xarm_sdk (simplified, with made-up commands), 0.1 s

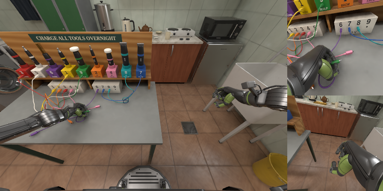R 439 -372 167, 16 43 -89, 96 -26 4, 16, tips 17 25 107, 17 69 108, 7 43 74, -10 40 66, -21 39 59. L 472 381 7, 21 -41 -89, -92 -39 -4, 0, tips 18 -35 106, 19 -56 107, 6 -43 70, -10 -40 62, -21 -39 56. Base. Head 0 46. Camera 102 0 556, 70 0 -72, 0 -100 0
right.set_servo_cartesian([439.2, -372.5, 166.6, 177.2, -27.1, 75.9])
right.set_gripper_position(141)
right.move_thumb(16.8, 25.2, 106.6)
right.move_index(17.0, 69.1, 107.8)
right.move_middle(6.5, 43.1, 73.8)
right.move_ring(-9.8, 39.9, 65.9)
right.move_little(-20.9, 39.5, 59.2)
left.set_servo_cartesian([472.0, 381.0, 7.4, -177.6, -27.1, -67.8])
left.set_gripper_position(0)
left.move_thumb(18.1, -34.6, 106.0)
left.move_index(18.7, -55.7, 107.4)
left.move_middle(6.3, -43.3, 69.9)
left.move_ring(-9.6, -40.1, 61.8)
left.move_little(-21.0, -39.3, 56.1)
base.move(0.0, 0.0, 0.0)
head.move(0.0, 45.9)

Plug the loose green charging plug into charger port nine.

right.set_servo_cartesian([438.9, -372.7, 166.6, 177.2, -27.1, 75.9])
right.move_thumb(16.2, 24.9, 106.2)
right.move_index(17.0, 69.6, 107.9)
right.move_middle(6.6, 43.1, 73.9)
right.move_ring(-9.9, 39.8, 65.8)
right.move_little(-20.7, 39.5, 59.3)
left.set_servo_cartesian([472.6, 381.2, 37.3, -177.6, -27.1, -67.8])
left.move_thumb(19.1, -48.6, 98.0)
left.move_index(21.7, -41.7, 99.4)
left.move_middle(6.3, -43.3, 66.9)
left.move_ring(-9.6, -40.1, 58.9)
left.move_little(-20.0, -40.3, 54.1)
head.move(-0.1, 45.8)
